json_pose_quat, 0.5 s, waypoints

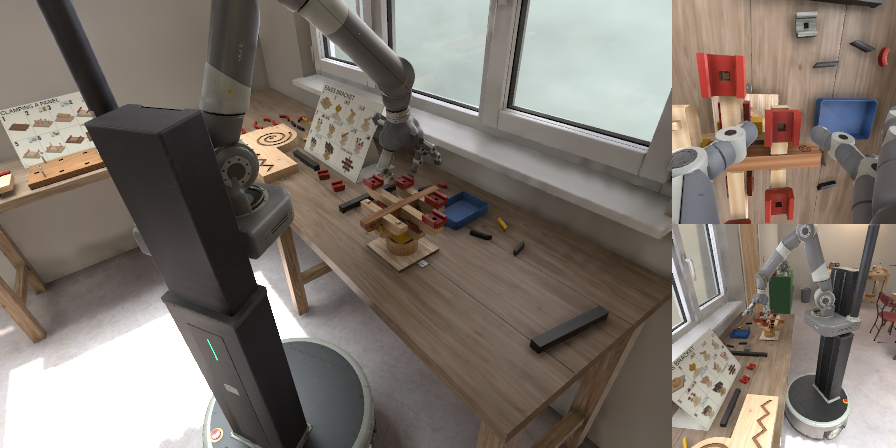R 415 -291 206, 16 0 -99, 85 -51 14, 58, tips 0 -42 176, 30 111 168, 0 40 178, -30 104 171. Base. Camera -518 -621 754, 69 43 -58, 45 -89 -11
{"arm": {"position": [0.415, -0.291, 0.206], "rotation": [0.039, 0.866, 0.494, 0.068], "gripper": 0.058, "thumb": [0.000, -0.042, 0.176], "index": [0.030, 0.111, 0.168], "middle": [0.000, 0.040, 0.178], "ring": [-0.030, 0.104, 0.171]}, "base": [0.000, 0.000, 0.000]}

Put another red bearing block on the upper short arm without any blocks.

{"arm": {"position": [0.464, -0.248, 0.235], "rotation": [0.025, 0.762, 0.643, 0.066], "gripper": 0.065, "thumb": [0.000, -0.045, 0.176], "index": [0.030, 0.124, 0.157], "middle": [0.000, 0.043, 0.178], "ring": [-0.030, 0.123, 0.159]}}
